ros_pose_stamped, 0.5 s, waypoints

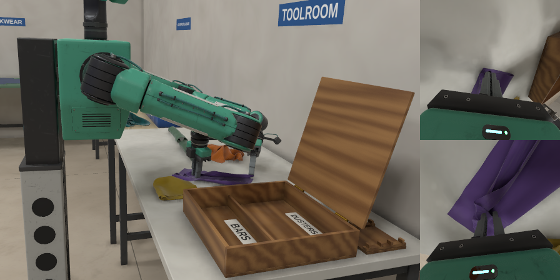R 420 82 867, -4 13 -99, 31 -94 -14, 14. L 629 23 882, -23 -41 -88, -29 -83 47, 2. Base. Camera 42 -1367 1378, 28 93 -24, 96 -28 4
right_pose: {position: {x: 0.4203, y: 0.0818, z: 0.8667}, orientation: {x: -0.985, y: -0.160, z: 0.008, w: 0.068}}
right_gripper: {position: 0.0143}
left_pose: {position: {x: 0.6286, y: 0.0226, z: 0.8819}, orientation: {x: 0.954, y: -0.173, z: -0.078, w: 0.230}}
left_gripper: {position: 0.0018}
base: {forward: 0.0000, left: 0.0000, turn_left: 0.000}

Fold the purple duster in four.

right_pose: {position: {x: 0.4178, y: 0.0880, z: 0.8672}, orientation: {x: -0.985, y: -0.160, z: 0.009, w: 0.068}}
right_gripper: {position: 0.0074}
left_pose: {position: {x: 0.6285, y: 0.0225, z: 0.8820}, orientation: {x: 0.954, y: -0.174, z: -0.078, w: 0.231}}
left_gripper: {position: 0.0000}
base: {forward: 0.0002, left: -0.0001, turn_left: 0.000}
